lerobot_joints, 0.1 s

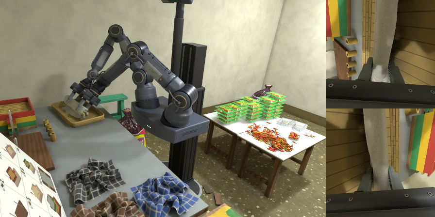R joints 61 26 32 121 -24 -8 -117, 484 -378 828, 70 7 -71, 71 8 70, 31. L joints -63 72 -5 76 -66 51 22, 469 -237 828, 70 8 -71, -71 -8 -70, 32. Torso joints 445. Base. Camera 836 997 1390, -57 -72 -39, -80 59 7
{"right_j1.pos": 60.8, "right_j2.pos": 25.6, "right_j3.pos": 31.7, "right_j4.pos": 121.3, "right_j5.pos": -23.8, "right_j6.pos": -8.0, "right_j7.pos": -116.8, "right_grip.pos": 28, "left_j1.pos": -63.0, "left_j2.pos": 71.8, "left_j3.pos": -5.1, "left_j4.pos": 76.5, "left_j5.pos": -65.9, "left_j6.pos": 50.9, "left_j7.pos": 22.2, "left_grip.pos": 29, "t1.pos": 445.0, "forward.pos": 0.0, "left.pos": 0.0, "turn_left.pos": 0.0}

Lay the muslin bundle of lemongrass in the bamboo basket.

{"right_j1.pos": 54.7, "right_j2.pos": 23.9, "right_j3.pos": 25.9, "right_j4.pos": 120.2, "right_j5.pos": -21.6, "right_j6.pos": -2.8, "right_j7.pos": -116.2, "right_grip.pos": 25, "left_j1.pos": -60.6, "left_j2.pos": 71.0, "left_j3.pos": -2.2, "left_j4.pos": 76.0, "left_j5.pos": -62.8, "left_j6.pos": 51.1, "left_j7.pos": 18.3, "left_grip.pos": 27, "t1.pos": 445.1, "forward.pos": 0.1, "left.pos": 0.0, "turn_left.pos": 0.0}
